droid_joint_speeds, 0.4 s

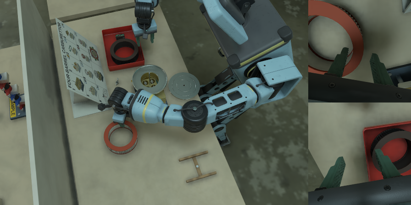R joints 131 52 -95 118 -81 91 -25, 448 -226 152, 0 1 -100, 100 1 0, 60. L joints 119 14 -97 54 94 -84 10, 653 126 63, 0 0 -100, -51 -86 0, 44. Torso joints 375. Base. Camera 664 686 1236, -13 -46 -88, -96 28 -1

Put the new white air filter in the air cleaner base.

[0.00, 0.00, 0.00, 0.00, 0.00, 0.00, 0.00, 0.45, -0.10, 0.01, -0.01, -0.02, -0.06, 0.08, -0.02, 0.61, 0.000, 0.000, 0.000, 0.000]
